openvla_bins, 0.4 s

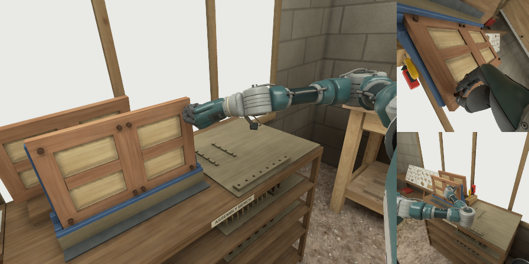R -27 -71 738, -61 -37 70, -67 71 -22, 5, tips 14 35 124, 24 55 125, 6 54 125, -10 43 56, -22 41 51. Base. Camera 567, -8 -90 -43

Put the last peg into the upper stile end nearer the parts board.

126 127 131 128 128 128 0 128 128 128 128 128 128 128 128 128 128 128 128 128 128 128 128 128 128
